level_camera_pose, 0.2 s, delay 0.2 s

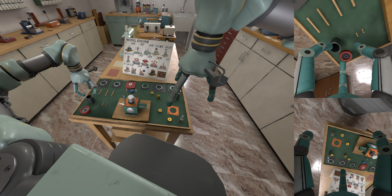R 137 242 251, 0 100 0, -93 0 37, 142, tips 0 -82 147, 71 41 147, -71 41 147. L -354 417 440, 1 100 0, 99 -1 -16, 58, tips 0 37 147, 32 -18 146, -32 -19 146. Base. Head 22 47. Camera 534, 0 74 68, 100 0 0
R534560313500600500407500537142t500500500i500500500m500500500 L412604360501600500599499484058t500500500i500500500m500500500 B500500500 E500500

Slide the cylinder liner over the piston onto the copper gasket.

L405607361500600500599500483058m499500500
